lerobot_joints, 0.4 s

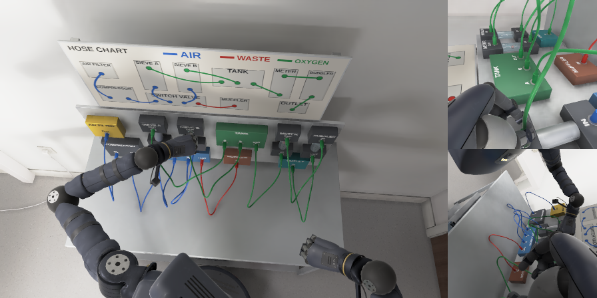R joints 135 93 -94 130 136 -82 -60, 317 -272 455, 41 7 -91, -18 98 0, 19, tips 15 23 124, 15 71 126, 6 44 74, -10 40 66, -21 39 59. L joints 62 65 -51 122 62 -53 -35, 570 226 355, 74 19 -64, -25 97 0, 0, tips 19 -41 124, 19 -53 125, 6 -45 64, -10 -43 57, -22 -41 51. Torso joints 815. Base. Camera 106 -77 1442, 39 14 -91, 33 -94 -1
{"right_j1.pos": 135.1, "right_j2.pos": 93.0, "right_j3.pos": -93.7, "right_j4.pos": 129.7, "right_j5.pos": 135.5, "right_j6.pos": -82.2, "right_j7.pos": -59.7, "right_grip.pos": 20, "right_thumb_x.pos": 14.5, "right_thumb_y.pos": 22.8, "right_thumb_z.pos": 124.0, "right_index_x.pos": 15.0, "right_index_y.pos": 70.6, "right_index_z.pos": 125.7, "right_middle_x.pos": 6.5, "right_middle_y.pos": 43.8, "right_middle_z.pos": 74.2, "right_ring_x.pos": -9.7, "right_ring_y.pos": 40.3, "right_ring_z.pos": 65.9, "right_little_x.pos": -21.5, "right_little_y.pos": 39.1, "right_little_z.pos": 59.3, "left_j1.pos": 61.9, "left_j2.pos": 64.9, "left_j3.pos": -51.5, "left_j4.pos": 122.3, "left_j5.pos": 61.6, "left_j6.pos": -52.5, "left_j7.pos": -34.9, "left_grip.pos": 0, "left_thumb_x.pos": 18.7, "left_thumb_y.pos": -41.1, "left_thumb_z.pos": 124.5, "left_index_x.pos": 19.2, "left_index_y.pos": -53.3, "left_index_z.pos": 124.7, "left_middle_x.pos": 6.3, "left_middle_y.pos": -44.7, "left_middle_z.pos": 64.3, "left_ring_x.pos": -10.3, "left_ring_y.pos": -42.5, "left_ring_z.pos": 56.7, "left_little_x.pos": -22.2, "left_little_y.pos": -41.2, "left_little_z.pos": 51.1, "t1.pos": 815.1, "forward.pos": 0.0, "left.pos": 0.0, "turn_left.pos": 0.0}

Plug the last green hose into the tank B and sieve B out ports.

{"right_j1.pos": 135.0, "right_j2.pos": 92.9, "right_j3.pos": -93.7, "right_j4.pos": 129.7, "right_j5.pos": 135.4, "right_j6.pos": -82.1, "right_j7.pos": -59.6, "right_grip.pos": 20, "right_thumb_x.pos": 14.6, "right_thumb_y.pos": 22.8, "right_thumb_z.pos": 124.0, "right_index_x.pos": 14.8, "right_index_y.pos": 70.7, "right_index_z.pos": 124.9, "right_middle_x.pos": 6.4, "right_middle_y.pos": 43.9, "right_middle_z.pos": 74.4, "right_ring_x.pos": -9.8, "right_ring_y.pos": 40.3, "right_ring_z.pos": 65.9, "right_little_x.pos": -21.0, "right_little_y.pos": 39.2, "right_little_z.pos": 58.9, "left_j1.pos": 61.9, "left_j2.pos": 64.9, "left_j3.pos": -51.4, "left_j4.pos": 122.4, "left_j5.pos": 61.6, "left_j6.pos": -52.5, "left_j7.pos": -34.8, "left_grip.pos": 21, "left_thumb_x.pos": 14.6, "left_thumb_y.pos": -22.9, "left_thumb_z.pos": 124.1, "left_index_x.pos": 14.7, "left_index_y.pos": -70.6, "left_index_z.pos": 125.1, "left_middle_x.pos": 6.3, "left_middle_y.pos": -44.4, "left_middle_z.pos": 71.8, "left_ring_x.pos": -10.3, "left_ring_y.pos": -40.3, "left_ring_z.pos": 65.3, "left_little_x.pos": -21.2, "left_little_y.pos": -39.7, "left_little_z.pos": 57.8, "t1.pos": 815.2, "forward.pos": 0.0, "left.pos": 0.0, "turn_left.pos": 0.0}
